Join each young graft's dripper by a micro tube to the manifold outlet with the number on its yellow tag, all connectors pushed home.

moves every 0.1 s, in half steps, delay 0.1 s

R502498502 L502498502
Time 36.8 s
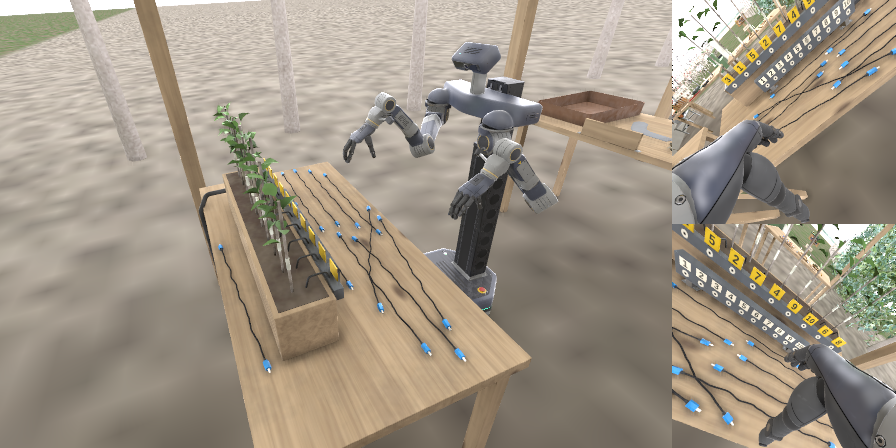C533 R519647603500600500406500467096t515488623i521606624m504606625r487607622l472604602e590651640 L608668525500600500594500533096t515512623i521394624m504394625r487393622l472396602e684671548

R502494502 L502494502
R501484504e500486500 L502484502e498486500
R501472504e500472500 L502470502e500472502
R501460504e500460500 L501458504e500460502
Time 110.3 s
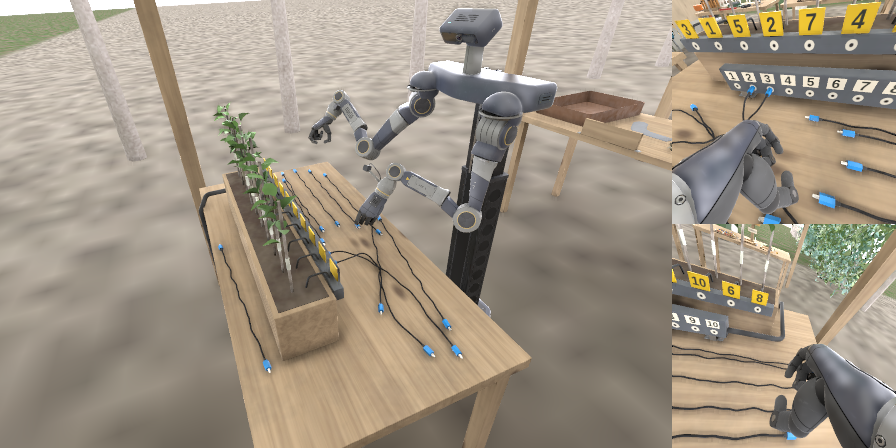C533 R474657673501595470400499494016t517525607i517569608m506543574r490540566l479539560e530651638 L518691554471589535558487580015t517474606i517431607m506457574r490460566l479461560e613673520

L544502535495536505500e561514530
L544502537495536505500
L544500535495536505500
L544500535495536503500
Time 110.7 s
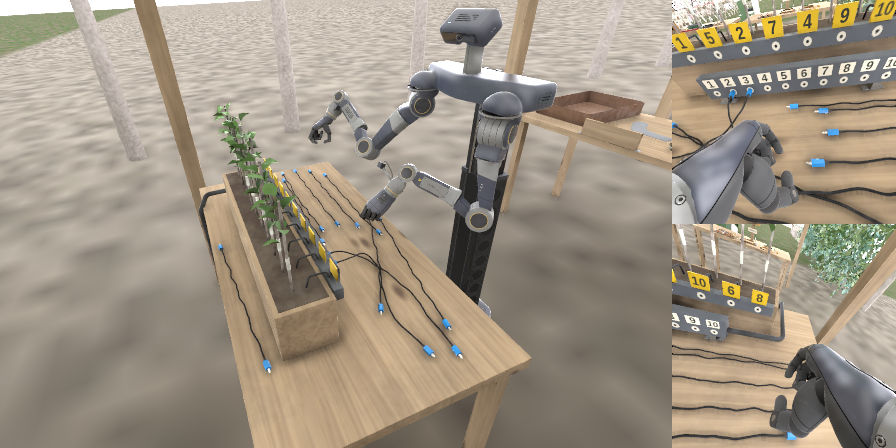C533 R473657673501595470400499494016t517525607i517569608m506543574r490540566l479539560e530651638 L528692562479590539578492562015t517474606i517431607m506457574r490460566l479461560e628676531

L542500537493536505500
L542502537493536505500
L544504535493534505500
L539508530495532503500
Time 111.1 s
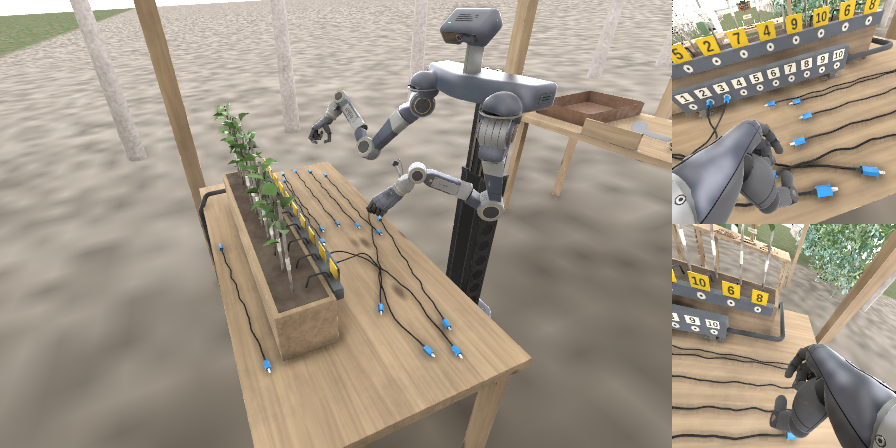C533 R473657673501595470400499494016t517525607i517569608m506543574r490540566l479539560e530651638 L538692571487591539593498536015t517474606i517431607m506457574r490460566l479461560e642673548

L534516525495526503500
L525524517498520502500
L518530512498514502500
L509528506
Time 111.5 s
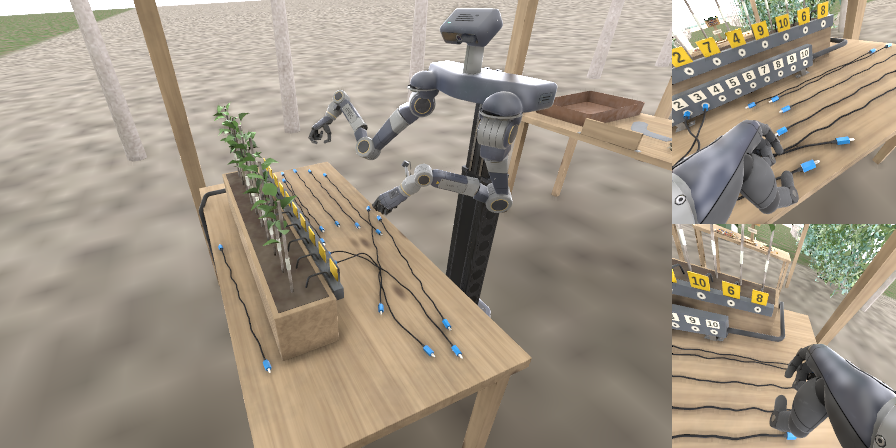C533 R473657673501595470400499494016t517525607i517569608m506543574r490540566l479539560e530651638 L543697575492592538598500520015t517474606i517431607m506457574r490460566l479461560e649671553

L506522503
L504512501
hold
hold
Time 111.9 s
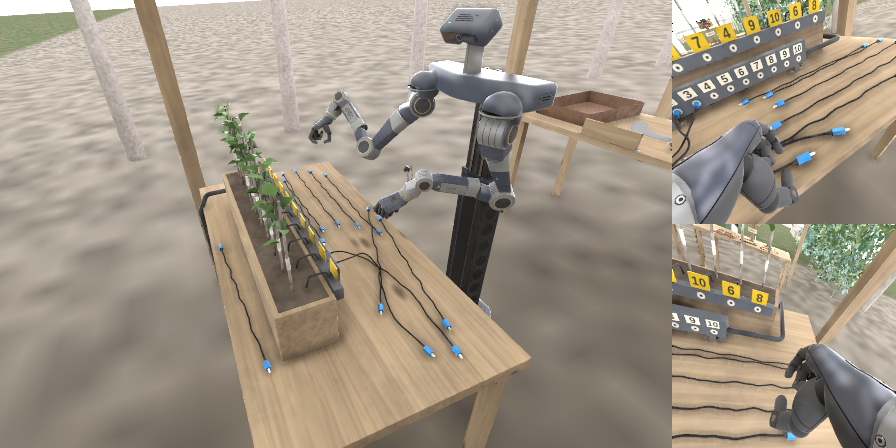C533 R473657673501595470400499494016t517525607i517569608m506543574r490540566l479539560e530651638 L544700576492592538598500520015t517474606i517431607m506457574r490460566l479461560e650670554

hold
L487516514500496500500
L474534528500494500500
L474540528500494500500
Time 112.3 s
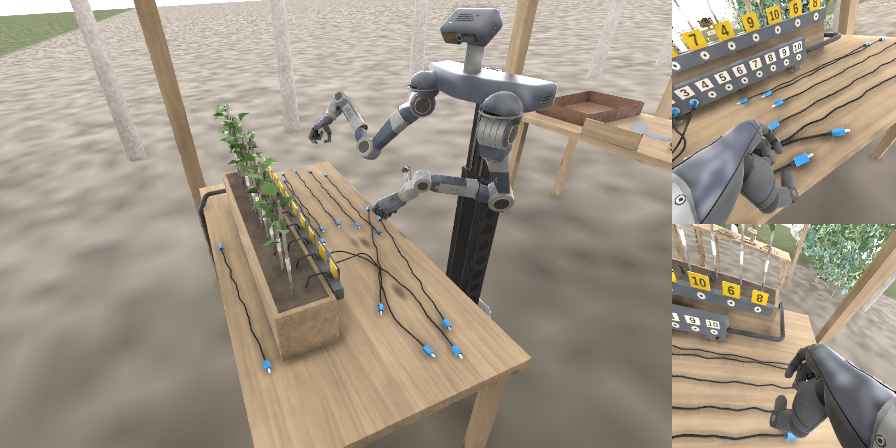C533 R474657673501595470400499494016t517525607i517569608m506543574r490540566l479539560e530651638 L541704579491592538598500522015t517474606i517431607m506457574r490460566l479461560e647672552

L483538523500494500500
L491534515
L499528506
L502522502
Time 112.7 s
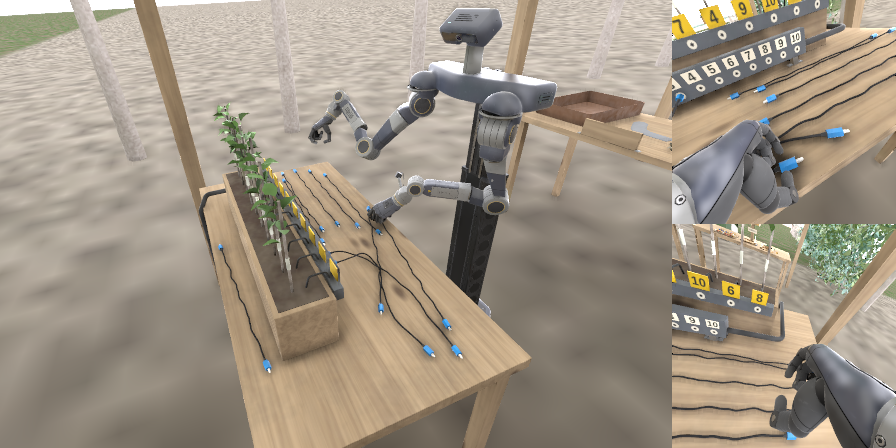C533 R473657673501595470400499494016t517525607i517569608m506543574r490540566l479539560e530651638 L538712583491592537597500525015t517474606i517431607m506457574r490460566l479461560e644673550

L502518500
hold
hold
L502506498
hold
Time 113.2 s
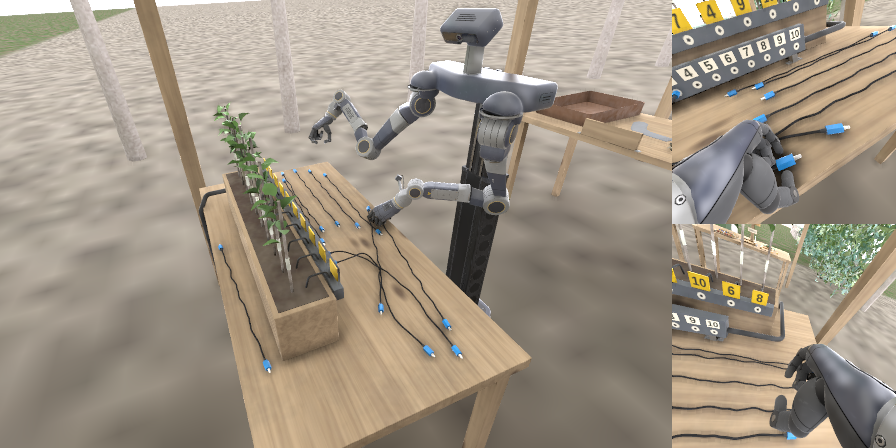C533 R474657673501595470400499494016t517525607i517569608m506543574r490540566l479539560e530651638 L538713583490592538597500525015t518474606i517432607m506457574r490460566l479461560e644673550

Lt499496500i500504500
L502504498
Lt500495500i501504500
L502504498500498500500i501504501
Li501504501
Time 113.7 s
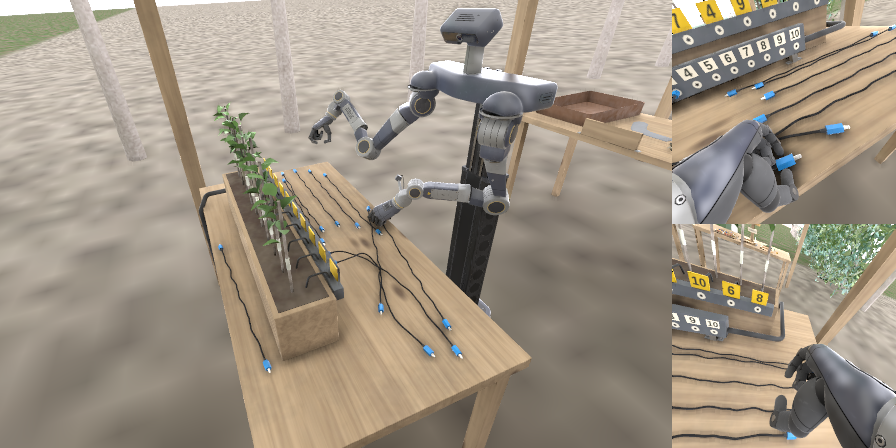C533 R474657673501595470400499494016t517525607i517569608m506543574r490540566l479539560e530651638 L538714583490592538597500525010t518471606i518435607m506457574r490460566l479461560e644673550

Li500504501
Lt499498500i500505500
Lt499497501i500505500
Lt500499501i499500500
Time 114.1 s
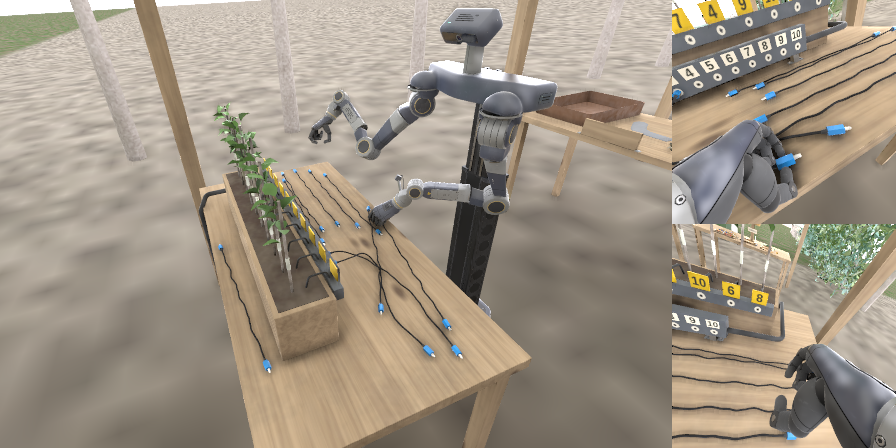C533 R473657673501595470400499494016t517525607i517569608m506543574r490540566l479539560e530651638 L537713583490592538597500526006t518469606i518440608m506457574r490460566l479461560e645673550

Lt500496499i500504498m500500499r500500499l500500499
L504504499t501491496i502508495m500500497r500500497l501500497
Lt501488494i502512493
Li502511494m500500497r500500497
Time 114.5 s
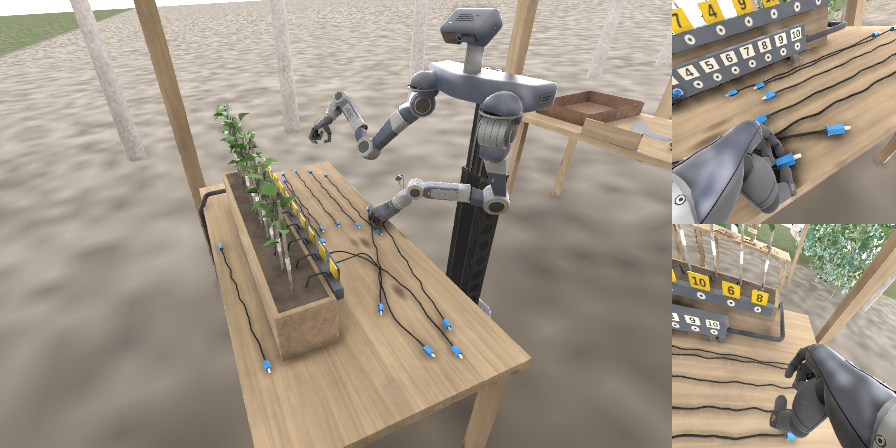C533 R474657673501595470400499494016t517525607i517569608m506543574r490540566l479539560e530651638 L538714583490592538597500526003t518467606i519442607m506456572r490460564l479461558e645673550

Lt501488494i502511495m500500497r500500497l501500497
Li502511496m500500497
Lt501488495m500500497r500500497
Li502511495m500500497r499500497l500500498
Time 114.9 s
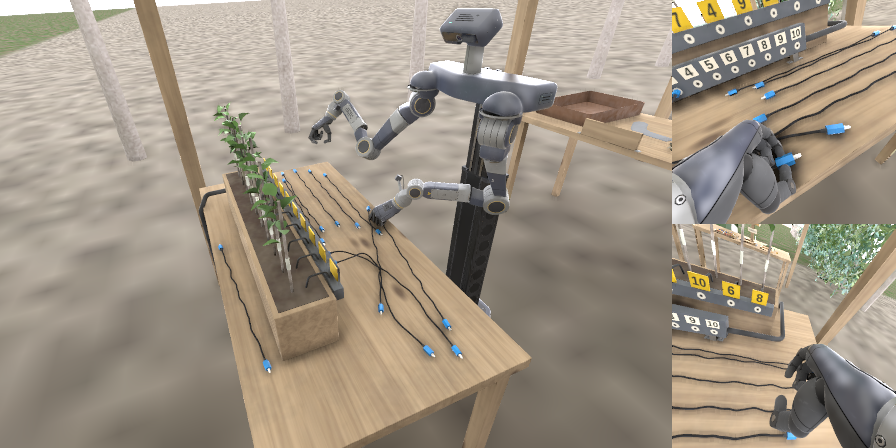C533 R474657673501595470400499494016t517525607i517569608m506543574r490540566l479539560e530651638 L538714583490592538597500526002t518466605i519442607m507456569r491460561l480461555e645672550

hold
Lt501488494m500500497r500499497l500499498
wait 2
Lm500499498r499499499l500499499
Le493506474
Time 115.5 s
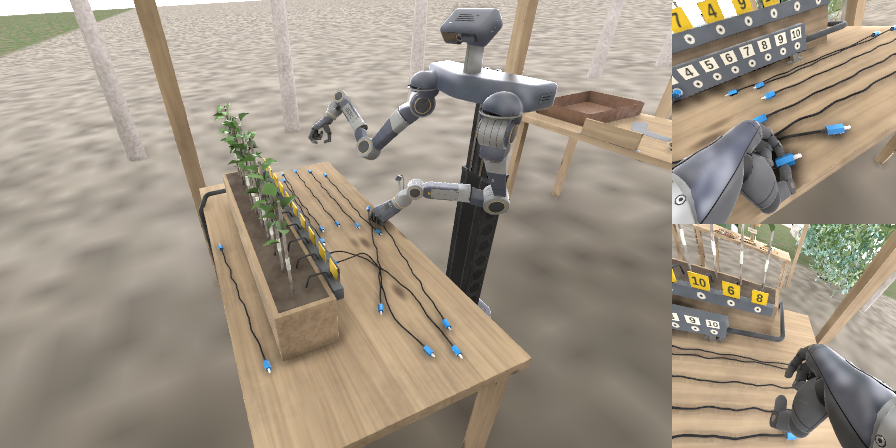C533 R474657673501595470400499494016t517525607i517569608m506543574r490540566l479539560e530651638 L538714583490592538597500526002t518466606i518442607m507456564r490459557l479460552e645672550

Le488510457
Lr500499499l500499499e487508461
Le488506467
Le489504471
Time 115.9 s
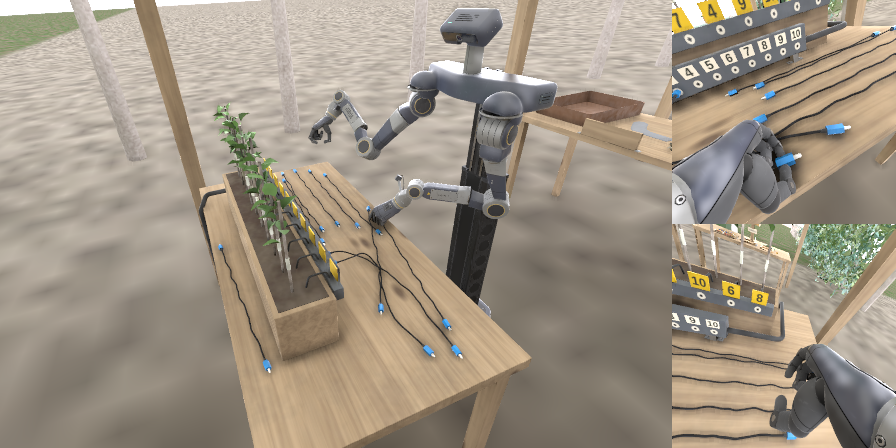C533 R474657673501595470400499494016t517525607i517569608m506543574r490540566l479539560e530651638 L538714583490592538597500526002t518466606i518442607m507455563r490458556l478459551e642674542

Le490504476
Le490502478
hold
Le493502484
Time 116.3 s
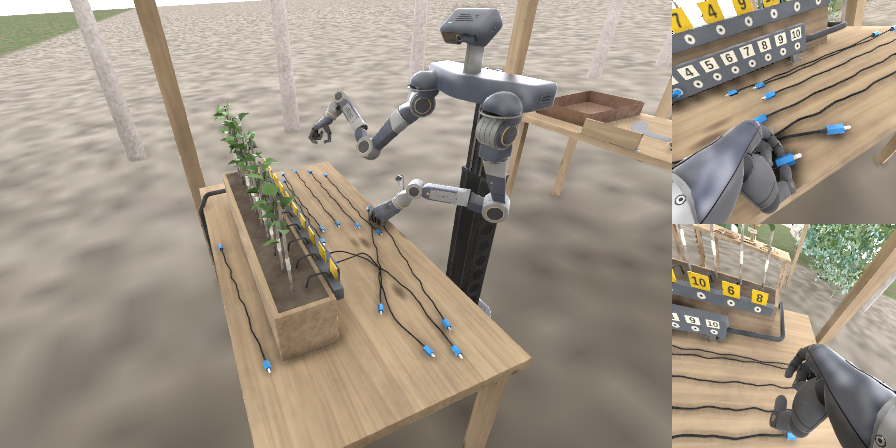C533 R474657673501595470400499494016t517525607i517569608m506543574r490540566l479539560e530651638 L538714583490592538597500526002t518466606i518442607m507455563r490458556l478458551e641674538

hold
Le492502486
L502500498
L502492498500498500500
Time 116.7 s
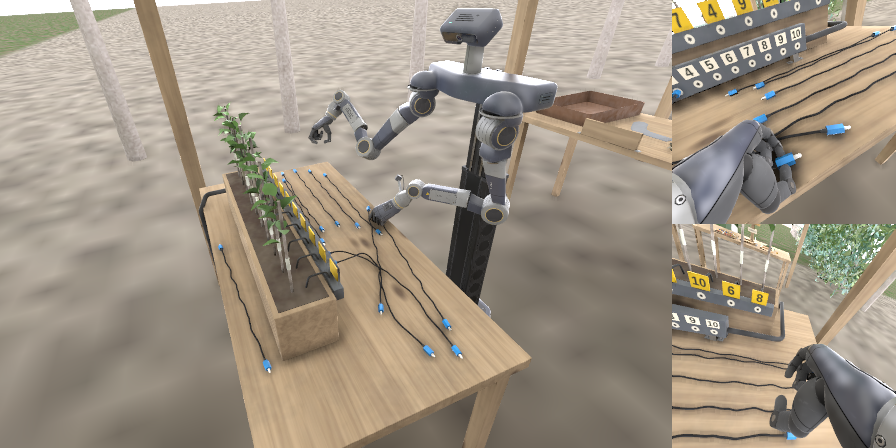C533 R474657673501595470400499494016t517525607i517569608m506543574r490540566l479539560e530651638 L538714583490592538597500525002t518466606i518442607m507455563r490458556l478458551e639675536

L502480498502494498500t501489494i502510495r500499499
L504468499502486498500t500493496i501506498
L504460499504476499500t500495497i501504499
L504456499505470497500
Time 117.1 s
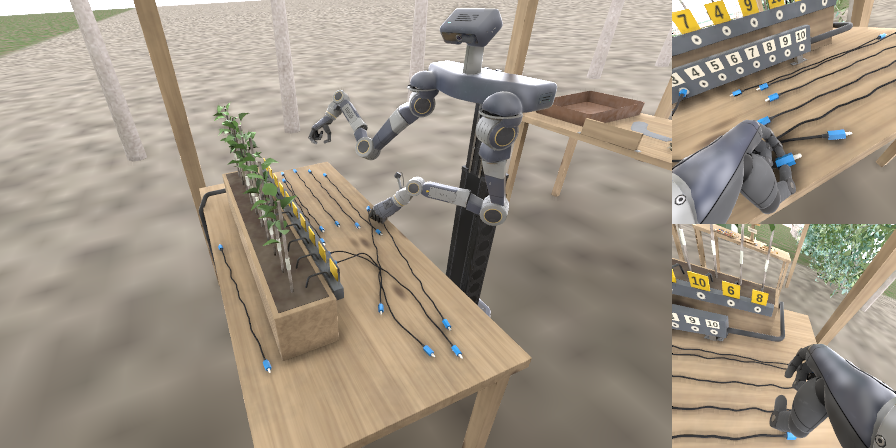C533 R473657673501595470400499494016t517525607i517569608m506543574r490540566l479539560e530651638 L538708583487591538593498536003t518466606i518441608m507455563r490457555l478458551e638675535

L499458494505468497500
L492462488507466497500t501494497i501507497
L487468481507466495500t501496497i501506497
L479476470505466495500
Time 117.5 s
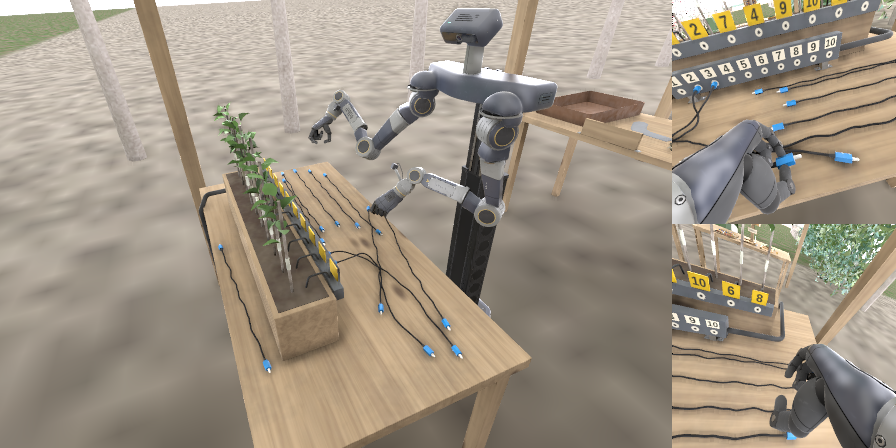C533 R473657673501595470400499494016t517525607i517569608m506543574r490540566l479539560e530651638 L536700581480590538583494556003t517466606i519441608m507455563r490457555l478458551e631676534

L473484462505466495500
L468488455507464497500
L464490452507464497500e462498505
L465492450505466495500
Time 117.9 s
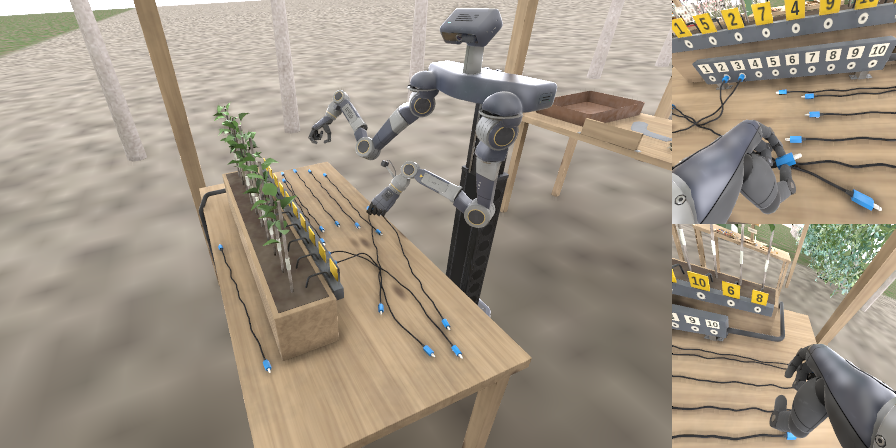C533 R473657673501595470400499494016t517525607i517569608m506543574r490540566l479539560e530651638 L528696571472589536562488578003t518466606i519441608m507455563r490457555l478458551e622676534

L464492452505466495500
L463490450505464497500
L464492452505466497500
L464496454505466497500
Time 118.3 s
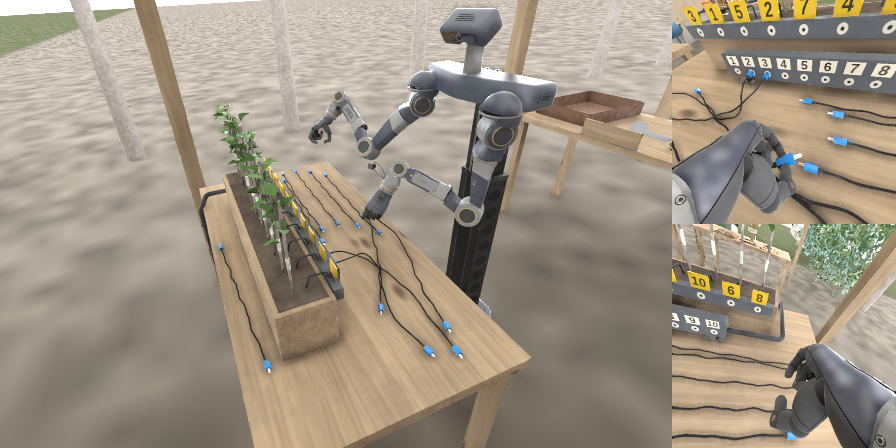C533 R473657673501595470400499494016t517525607i517569608m506543574r490540566l479539560e530651638 L520695562467589532542484589003t518466606i519441608m507455563r490457555l478458551e612674534

L464498452507464497500
L464502452507464497500
L464506452505466497500
L466508455505466497500
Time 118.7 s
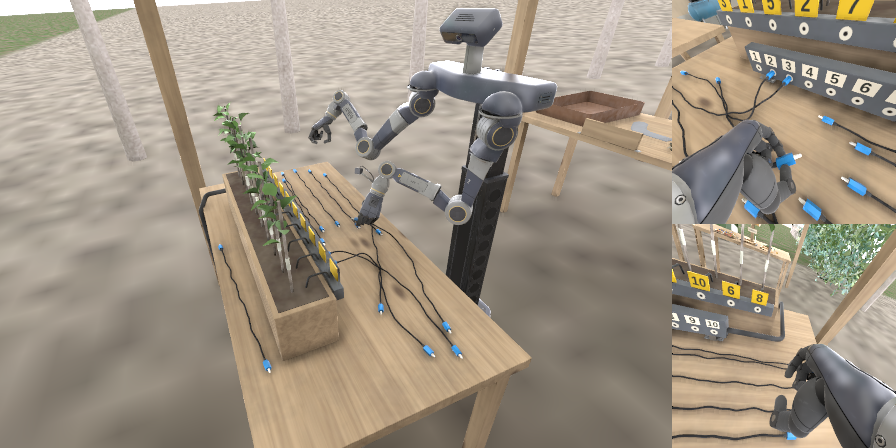C533 R473657673501595470400499494016t517525607i517569608m506543574r490540566l479539560e530651638 L510696550461588526513478597003t518466606i519441608m507455563r490457555l478458551e602672535

L466508453507466495500
L464510452507466495500
L464510452505464497500
L464510454505464497500
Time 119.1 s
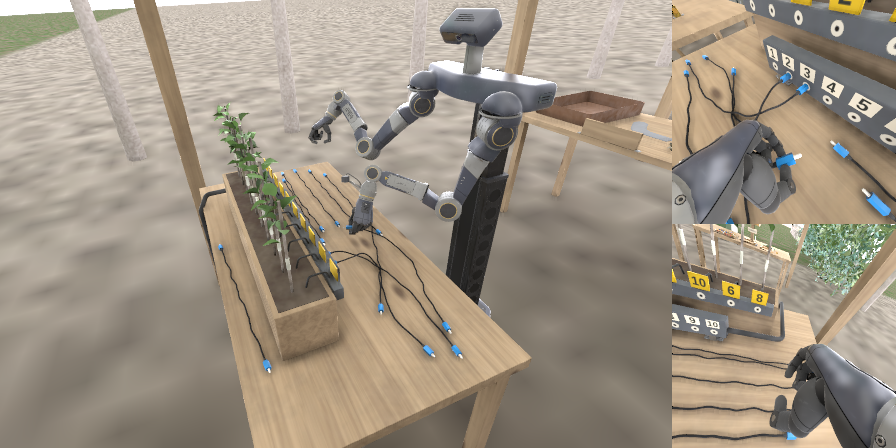C533 R473657673501595470400499494016t517525607i517569608m506543574r490540566l479539560e530651638 L503698541458589520490474596003t518466606i519441608m507455563r490457555l478458551e592667535

L464508456505468497500
L461508458505472497500t500495497
L461508462504478499500
L462508466502484500500
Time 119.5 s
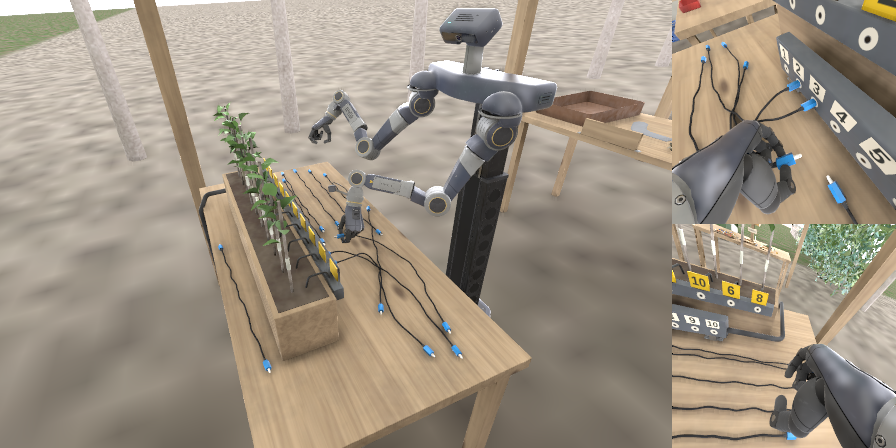C533 R473657673501595470400499494016t517525607i517569608m506543574r490540566l479539560e530651638 L493700530457589513466471589003t518466606i519441608m507455563r490457555l478458551e582661535

L467508473502490500500t501494497i501507497
L475504483500496500500t501492496i501509496
L485500491
L494500497t501496498i500505498
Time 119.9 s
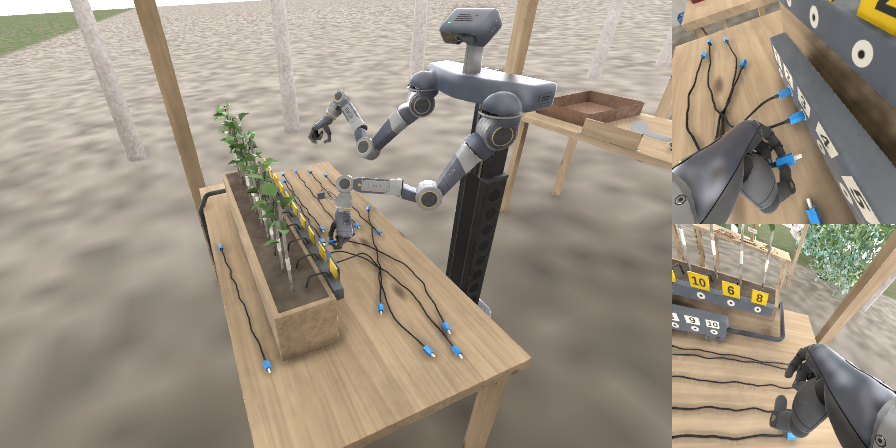C533 R473657673501595470400499494016t517525607i517569608m506543574r490540566l479539560e530651638 L487702526456589511461470587003t518466606i519441608m507455563r490457555l478458551e576656535

hold
hold
L504498499
L498498498502498500500
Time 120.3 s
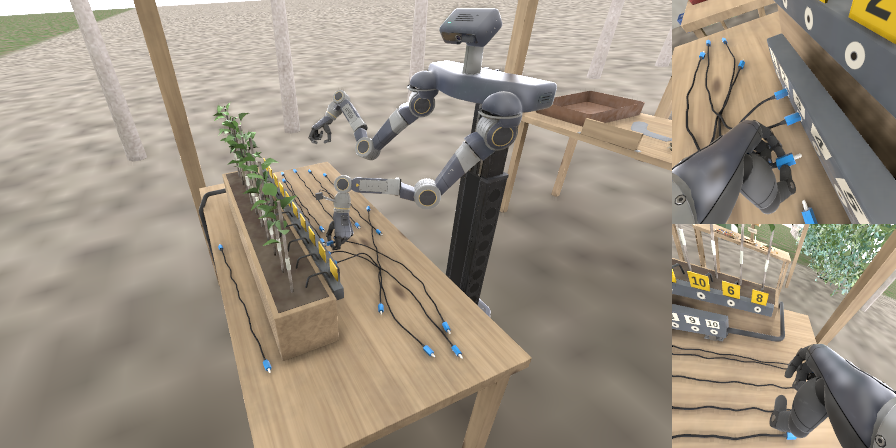C533 R474657673501595470400499494016t517525607i517569608m506543574r490540566l479539560e530651638 L486702526456589511462470588003t518466606i518441608m507455563r490457555l478458551e576656535

L487496493504496499500
L480496490504494499500
L480496490
L483496491
